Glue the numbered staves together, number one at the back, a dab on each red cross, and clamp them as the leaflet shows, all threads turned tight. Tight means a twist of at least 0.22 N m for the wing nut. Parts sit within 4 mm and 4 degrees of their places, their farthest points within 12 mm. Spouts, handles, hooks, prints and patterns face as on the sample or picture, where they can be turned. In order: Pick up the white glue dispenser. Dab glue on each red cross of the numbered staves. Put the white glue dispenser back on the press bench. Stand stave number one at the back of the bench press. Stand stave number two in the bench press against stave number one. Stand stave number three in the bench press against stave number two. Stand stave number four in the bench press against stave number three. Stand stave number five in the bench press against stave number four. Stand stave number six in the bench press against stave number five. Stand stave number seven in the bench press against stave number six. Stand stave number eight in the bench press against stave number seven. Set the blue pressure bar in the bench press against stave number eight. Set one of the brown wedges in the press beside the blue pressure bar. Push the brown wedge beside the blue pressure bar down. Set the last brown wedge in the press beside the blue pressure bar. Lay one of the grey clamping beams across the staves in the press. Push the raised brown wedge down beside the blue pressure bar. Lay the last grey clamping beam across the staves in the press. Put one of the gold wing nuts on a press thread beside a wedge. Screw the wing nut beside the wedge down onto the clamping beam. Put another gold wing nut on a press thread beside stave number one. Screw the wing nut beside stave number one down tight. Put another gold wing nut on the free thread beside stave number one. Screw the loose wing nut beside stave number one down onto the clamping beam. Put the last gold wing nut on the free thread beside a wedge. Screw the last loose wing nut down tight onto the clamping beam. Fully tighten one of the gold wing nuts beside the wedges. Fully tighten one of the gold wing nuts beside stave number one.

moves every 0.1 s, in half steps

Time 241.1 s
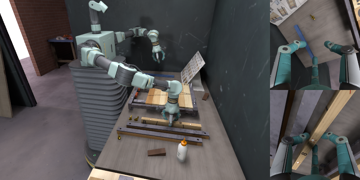C529 R551656432500600500523500597036t500474647i523513646m477513647e487570418 L554611601524597503480508402064t500541647i534481647m466480647e502551659

Rt500505500i496498500m504498500
Rt500505500m504498500 Li503498500
Rt500501500i496498500m504498500
Ri501500500m505497500
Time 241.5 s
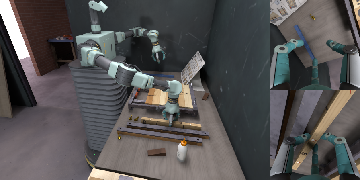C529 R551656432500600500523500597031t500476647i520512647m480512647e487570418 L554611601524597503480508402073t500545647i538478646m462478646e502551659

hold
Rt500500499m505496499
R496498499m505496499
Rm505496499
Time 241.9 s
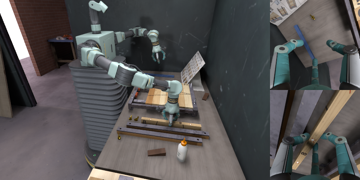C529 R551656433500600500523500597030t500475647i522512646m484510647e487570418 L554611601524597503480508402073t500545647i538478646m461478646e502551659

Rt500505499i496498499m504496498
Rt500512496i488493495m511492494
Rt500518492i480489490m518488488
R497490500t500518491i482489490m518486487 L495488486493486500500
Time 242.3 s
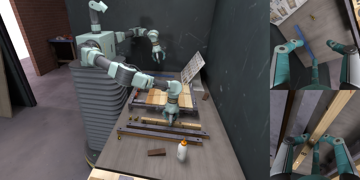C529 R551656432500600500523500597017t500477646i510510642m493510644e487570418 L554611601524597503481507402073t500545647i538478646m461478646e502551659

R497478500t500520491i489489493m513486490 L491472461479464502500
R497462500t500519492i491490494m512487491 L484460437466446505500
R498448499m511487491 L481460424460438508500e521494481
R497432500e499456494 L482464420457438511500e524504480
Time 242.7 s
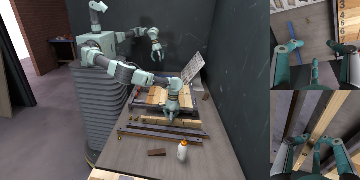C529 R551650433500600500523500597015t500477647i508509642m495510643e486567417 L552605589522597490515487402073t500545647i539478646m461478646e504551657

R497416500 L481468417455440514500e523508479
R490412503501490498500 L481474414453444520500
R477420508506468499500 L480480411449448522500
R466428512508448499500 L480484409446454527500
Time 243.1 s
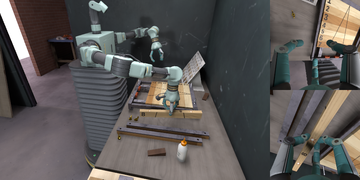C529 R549635433501600502511498599015t500477647i508509642m495510643e483558414 L549601572517593467551463422073t500545647i539478646m461478646e508554654

R461432516508440499500 L478486407442460529500
R460436521508438496500m510486491 L478490407438468534500
R460438528508440496500 L480494406437476536500
R464440533508440496500 L480498406434484536500
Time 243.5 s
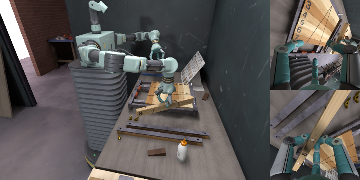C529 R542623438501600508471493595015t500477647i508509642m495509643e477550409 L545599553508576436573452452073t500545647i539478646m461478646e509563653

R466442537509440494500 L481500407432490535500
R467444542509438494500 L483500418436496533500
R467448545510440493500 L486500431447498528500
R469450552509440491500 L488500452463500520500
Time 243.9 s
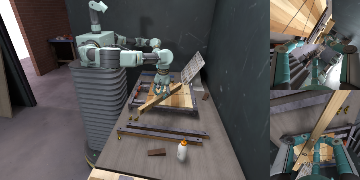C529 R536614446501599514436490576015t500477647i508509642m495509643e473545406 L542598537497548412585454473073t500545647i539478646m461478646e509577650

R471452553509440491500i492490494m509486492 L493500475
R472456559508440489500 L496498492493500502500
R474460560508440489500e504480505 L497496500498500499500
R477464562508440489500e507482508
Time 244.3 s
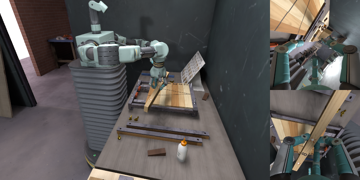C529 R531606457501598520411492544015t500477647i508509642m495509643e471542406 L542598535496543410586455475073t500545647i539478646m461478646e509580649

R480466565509440487500e512482511
R481470567509442487500e516494512 L497500500
R483472567509442484500e518496513
R487476569509442484500e523498516
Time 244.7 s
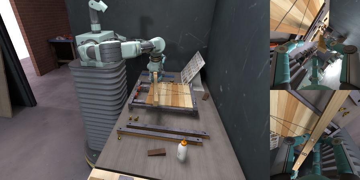C529 R528601470501597526400500507015t500477647i508509642m496509643e473539408 L542598535496543410586455475073t500545647i539478646m461478646e508580649

R488480571507442483500t500519491m508485492e526498519
R491482573509442481500e529500521
R494484572509442481500
R497488572509442481500
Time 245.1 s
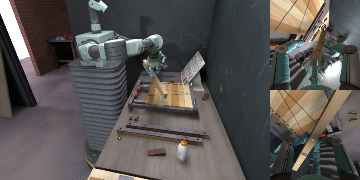C529 R527598483501595531406512469015t500477647i508509642m495509643e478539412 L542598535496543410586455475073t500545647i539478646m461478646e508580649

R499490573508442479500
R501492573508444479500
R506494574509444477500
R510498571509444477500
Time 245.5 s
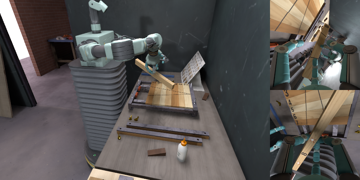C529 R528597498502593537426526438015t500477647i508509642m495509643e485540417 L542598535496543410586455475073t500545647i539478646m461478646e508580649

R514500569508444476500
R521504567508444476500
R524506565509446474500
R531512562510446473500
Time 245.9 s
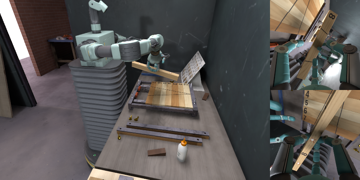C529 R532599511502591542458539418015t500477647i508509642m495509643e493543425 L542598535496543410586455475073t500545647i539478646m461478646e508580649

R538514557508446471500m507484492
R540514547507450473500
R537512534506458478500
R526510519505472484500
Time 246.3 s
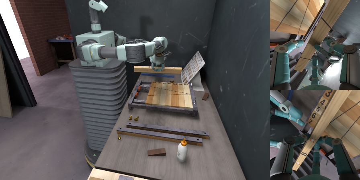C529 R540602520502588547492547412014t500477647i508509642m495509643e499547433 L542598536496543410586455475073t500545647i539478646m461478646e508580649

R511504508501486491500
hold
R497496498501500498500
Ri493489494
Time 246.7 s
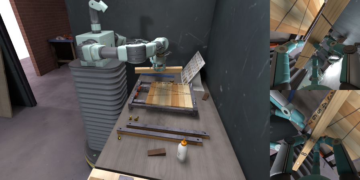C529 R541603520502588548496548412014t500477647i508509642m495509643e500548434 L542598535496543410586455475073t500545647i539478646m461478646e508580649

R497496498
L496500495
L496506475497498500500
L496512455497494500500
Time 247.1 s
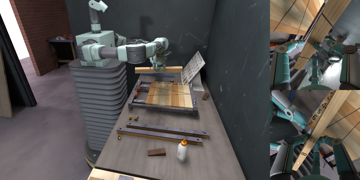C529 R541603521503588548496548412014t500477647i508509642m495509643e500548434 L542599533497542409586455476073t500545647i539478646m461478646e509581648

L494518444
L493516448
L495510466
Rm507483492 L496502485
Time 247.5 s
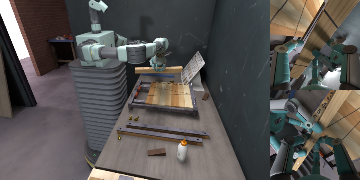C529 R541603520503588548496548412014t500477647i508509642m495509643e500548434 L542602525498542409586455478073t500545647i539478646m461478646e513584643

hold
hold
hold
Lt500495500i496502500m504502500
L497498498
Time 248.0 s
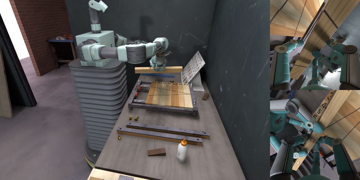C529 R541603521503588548496548412014t500477647i508509642m495509643e500548434 L541602525499541409586455478072t500544647i538478646m462478646e513584642

Lt500495500i496502500m504502500
Lt500495500i496502500m504502500
Lt500495500i496502500m504502500
Lt500495500i496502500m504502500
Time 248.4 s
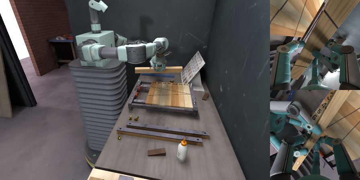C529 R541603520503588548496548412014t500477647i508509642m495509643e500548434 L542603525499541409586455478061t500537647i534480647m467481646e513584642

Lt500499500i501500500m504502500
Li501500500m504502500
Lm504502500
Lt500498500i498501500m501500500
Lt500491498i489506498m509505498
Rt500520491i494489495m506482492 Lt500485495i481511494m517509493
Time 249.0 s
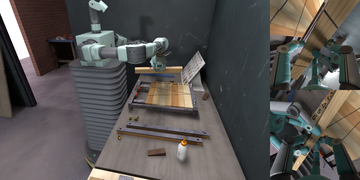C529 R541603520503588548496548412014t500477647i508509642m495509643e500548434 L541603525499541409586455478056t500535647i534480647m470484647e513584642

Lt500482493i476514491m522512490
Lt500485495m518507493
Lt500485495i474517489m516501495
Lt500487496i476517490m514497497
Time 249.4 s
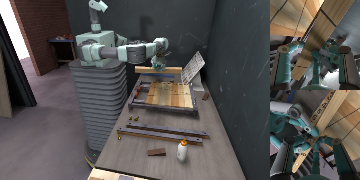C529 R541603521502588548496548412014t500476647i508508642m495508643e500548434 L541603525499542409586455478044t500527645i533479647m478494643e513584642

Li477518490m514496497
Lm515495497
hold
R497496498t500516493i495494496m507490494 Li477519490m515495496
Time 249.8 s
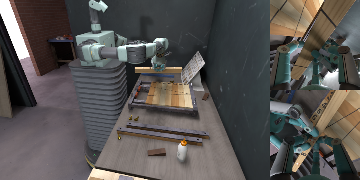C529 R541603521502588548496548412014t500476647i508508642m495508643e500548434 L542602525499541409586455478043t500527645i534479647m479492644e513584642

Rt500506498i499497499m501495498
Rt500499500i501500500m499500500 Li476520490m515494496
Rt500498500i502501500m498501500
Rt500497500i503501500m497501500 Li473515491m513505494
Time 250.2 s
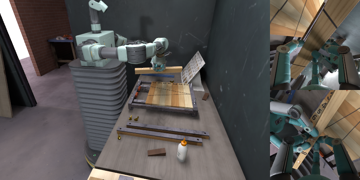C529 R541603520503588548496548412018t500474648i509509643m493510644e500548434 L541603525499542409586455478043t500526645i537480647m481490644e513584642

Rt500496499i504502500m496502500
Rt500493499i512505502m483506501
Rt500496499i513505503m484505502
Rt500500499i511503503m487503502 Li474518490m513498496
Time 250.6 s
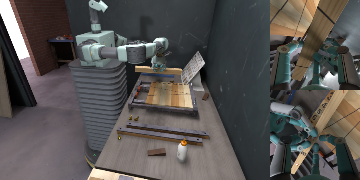C529 R541603520503588548496548412036t500468647i518513644m481514645e500548434 L541603525499542409586455478039t500523644i535478647m481496642e513584642

Rt500502500i507502502 Lm512497496
R497496498m497500501 Lm512496496
R496484492 Lm512496496
R495468484 Li474518490
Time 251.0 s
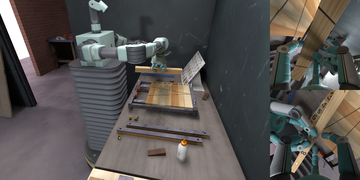C529 R541602520503588548496548412043t500470647i525515646m475515646e499548434 L541603525499541409586455478039t500523644i535479647m482496642e513584642

R495454476
R496448465498500499500m499500500 L495490496502500501500
R504462434490506497500 L488462493514494515500m513495497
R513482401480514497500 L477432488529486531500
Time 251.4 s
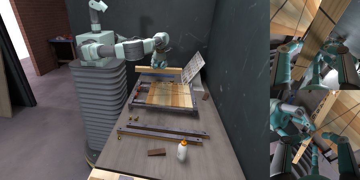C529 R541594513504589546495546411043t500470647i525515646m474515646e496542430 L541601525498544410588458478039t500523644i536480647m482496642e514582642

R520498378472520497500 L460420481541478539500
R521504372472520494500 L444432474543474539500
R520510374472520494500 L432470471543470539500
R519516375472520494500 L430510471543468536500i473518489m513495496
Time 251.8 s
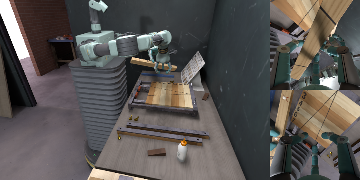C529 R546595490511595529485531406044t500470647i525515646m474515646e489537423 L532590521497565424598487485039t500523644i537480647m482495642e524566633

R520524378472522494500 L436546476544466535500
R522532382471522492500 L450566481544466532500
R521544387473520490500e483502483 L460576483543462529500e533492418
R519552393473520490500 L468582486543460526500m513494496e529498420
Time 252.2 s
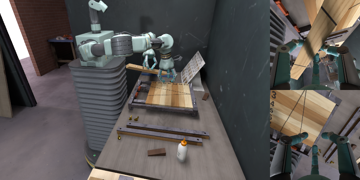C529 R551602466519598510473515405044t500470647i525515646m474515646e484535418 L522602517496583445599510507039t500523644i538481647m483495642e531562619

R515554412477518491500 L472584487542460523500e525504412
R508548434481514491500 L478584489542458521500
R503532465489508495500 L481586491543456516500
L486584492544456515500t500493497i471516489
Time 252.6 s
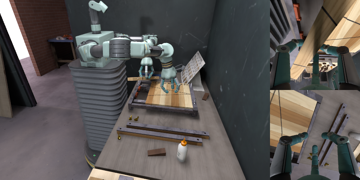C529 R554611452524597496464505407044t500470647i525515646m474515646e482538415 L518619515495595469591517538039t500522644i538481647m483494642e535563602

L486586495543456512500
L489586495541456508500
L491576496536460504500
L492558497529468501500
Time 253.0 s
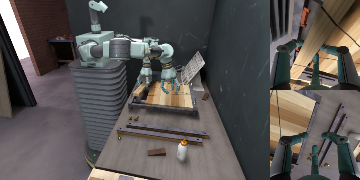C529 R554611452524597495464505407044t500470647i525515646m474515646e482538415 L516636515494600494575508565039t500522643i538481647m483494643e536569586

L494532501517482500500
hold
hold
L498496503500500500500
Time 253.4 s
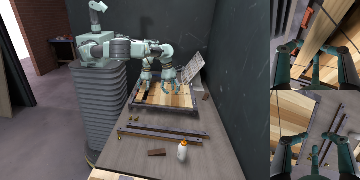C529 R554611452524597495464505407044t500470647i525515646m474515646e482538415 L516640515494600501570503572039t500522643i538480647m483494643e536571581

L499496502
Lt500494498i471515489m513494496
hold
hold
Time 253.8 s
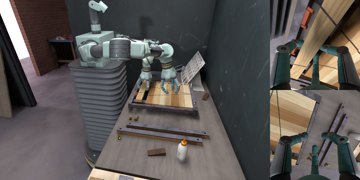C529 R554611452524597495464505407044t500470647i525515646m474515646e483538415 L516640515494600502569503572039t500522644i537480647m483494643e536571581

R499498504 L499496504
hold
hold
hold
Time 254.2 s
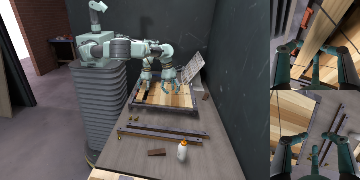C529 R554611452524597495464505407044t500470647i525515646m474515646e483539416 L516640515494600501570503572039t500522644i537480647m483494643e536571581

hold
L498506503
L499516504
L499524504500500503500
R498496503 L499524504t500496498m513493496
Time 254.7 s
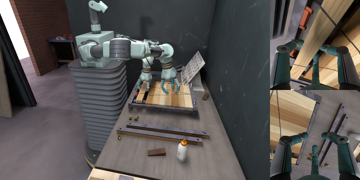C529 R554611452524597495464505407044t500470647i525515646m474515646e483539416 L516643515494600502570503572039t500522644i537480647m483494643e535573582

L498518503
L498512503
hold
hold
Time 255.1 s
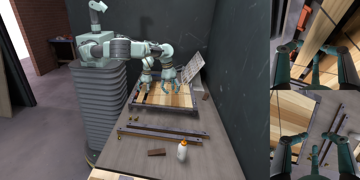C529 R554611452524597495464505407044t500470647i525515646m474515646e483538416 L516647515493600502570504572039t500522643i537480647m483494643e535575582

L499498502
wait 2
Lt500498499i485509496m505499498
Lt500501500i499500500m500500501
Lt500501500i501499500m499499500
Lt500503500i502499500m498498500
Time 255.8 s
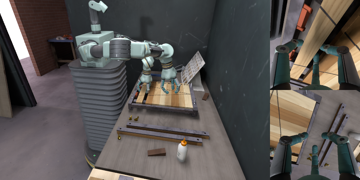C529 R554611452524597495464505407044t500470647i525515646m474515646e483538416 L516647515493600502570504572042t500523644i539479647m482494643e535575582

Lt500504500i502499500m497497500
Lt500513502i505496500m488491502
Lt500517502i508494499m481486503
Lt500515502i505496499m484488503
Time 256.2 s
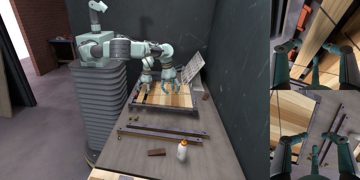C529 R554611452524597495464505407044t500470647i525515646m474515646e483538416 L516647515493600502570504572061t500535645i544475647m473486644e535575582

Lt500509501i500499499m488491502
Li496502500m491494501
L498496503499498492500t500504501i494503500m492495501
L494492505495498476500t500504501i494504500
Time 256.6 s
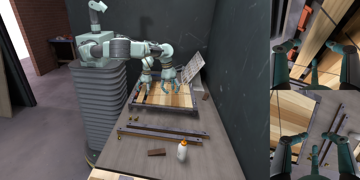C529 R554611452524597495464505407044t500470647i525515646m474515646e483538416 L516647515494600502569503572076t500543646i543475647m462476646e535575582

L492486507492496464500t500504501m494498501
L490484507489496460500t500499500i499501500m499501500
L498480503489496457500t500491498i492505498m511508498
L514480498489498455500t500499500i499500500m502502500
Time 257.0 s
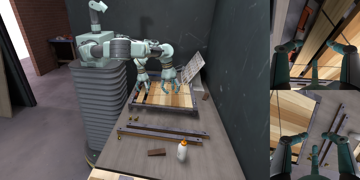C529 R554611452524597495464505407044t500470647i525515646m474515646e483538416 L516644516519598496567490574073t500543646i538478646m460477647e535571579

L526484494489500460500t500502500m501501500
L528490496495500476500i502499501
L524496498
L518498499
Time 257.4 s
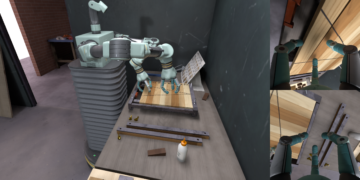C529 R554611452524597495464505407044t500470647i525515646m474515646e483538416 L521642515536593492564481574074t500545647i540477647m461478647e536568576

L512498501
hold
L495496504i496503500e500494497
L481494506i494504500
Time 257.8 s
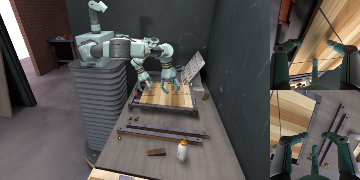C529 R554611452524597495464505407044t500470647i525515646m474515646e483538416 L522642515536593492564481575077t500545647i543475647m461478647e536567576

L475492507
L481494506
L489496505i499500500
Li501499500
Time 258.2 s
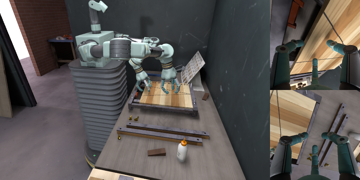C529 R554611452524597495464505407044t500470647i525515646m474515646e483538416 L519641515536593492564481574072t500545646i537479647m461478647e536566575

hold
L502494507502504501500t500496500i496502500m504502500
L522468531512528501500t500488500i490506500m511506500
L544442562520554503500t500488500
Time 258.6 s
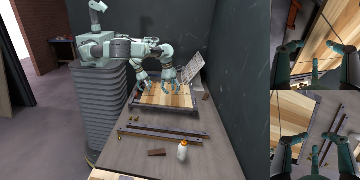C529 R554611452524597496464505407044t500470647i525515646m474515646e483538416 L520640517535593493568480570065t500540647i534480647m465480647e536564577

L564436592526572504500t500489498i486508496m514508496
L573450607528574506500t500498500i497502500m502501500
L570464618526574504500t500488497i485509495m515508495e481426637
L562472622524572505500t500501501i503498502m497499502
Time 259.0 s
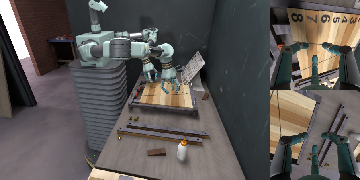C529 R554611452524597495464505407044t500470647i525515646m474515646e483538416 L533630536529596494593474528041t500530646i524486645m476486645e535548602

L550478628521570505500
L541484634521568505500
L529486637521568505500
L517490639521570505500m499499500
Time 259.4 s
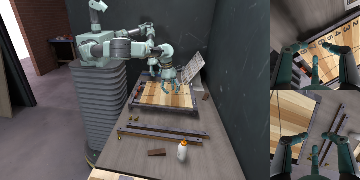C529 R554611452524597495464505407044t500470647i525515646m474515646e483538416 L541627560522597495595477481047t500532646i527484647m473485647e526540628

L505494640518572506500e424508621
L499498640518574506500e416522622
L505506640517576507500e419520602
L517512636517578507500
